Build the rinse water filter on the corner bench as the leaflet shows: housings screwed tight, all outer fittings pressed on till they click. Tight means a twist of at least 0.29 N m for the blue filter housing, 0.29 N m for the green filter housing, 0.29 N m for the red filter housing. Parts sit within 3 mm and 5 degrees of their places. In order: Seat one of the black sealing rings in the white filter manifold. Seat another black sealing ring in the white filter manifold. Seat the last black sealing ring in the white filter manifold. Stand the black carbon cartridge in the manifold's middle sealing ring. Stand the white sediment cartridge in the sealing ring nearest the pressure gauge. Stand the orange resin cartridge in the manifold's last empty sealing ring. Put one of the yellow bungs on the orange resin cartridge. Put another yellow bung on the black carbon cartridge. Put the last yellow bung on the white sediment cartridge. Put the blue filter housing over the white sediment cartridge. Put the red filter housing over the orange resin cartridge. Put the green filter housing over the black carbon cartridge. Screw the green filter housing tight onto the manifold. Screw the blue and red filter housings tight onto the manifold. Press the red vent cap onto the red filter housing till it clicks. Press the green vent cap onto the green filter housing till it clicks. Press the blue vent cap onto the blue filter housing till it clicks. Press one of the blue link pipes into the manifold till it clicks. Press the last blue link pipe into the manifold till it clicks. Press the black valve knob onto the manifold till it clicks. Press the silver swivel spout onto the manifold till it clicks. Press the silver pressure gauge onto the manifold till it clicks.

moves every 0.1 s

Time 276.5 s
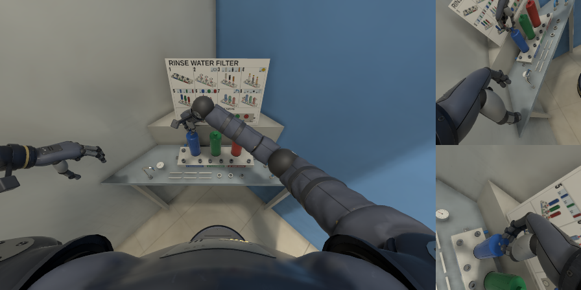C555 R473633359500600500436500577010t514534624i523560625m506558625r490542556l478542551e556604300 L394618304500600501438500421068t515495624i524411626m506412625r490460566l478461560e373525221 E500555

R501507500
R501507500
R500506500
hold
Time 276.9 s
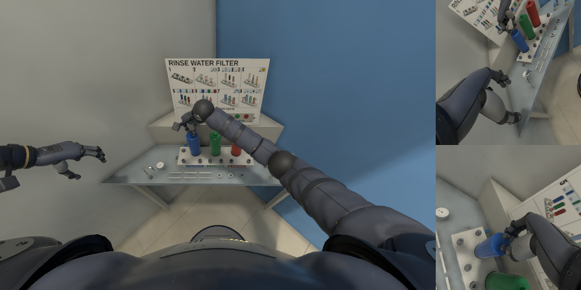C555 R473635359500600500436500577010t514534624i524560625m506558625r490542556l478542551e556605300 L394618304500600501438500421068t515495624i524411626m506412625r490460566l478461560e373525221 E500555

hold
hold
R500501500t502519493i499490497m500492497r500500501
R500502500t504531486i497484494m500486493l500500501
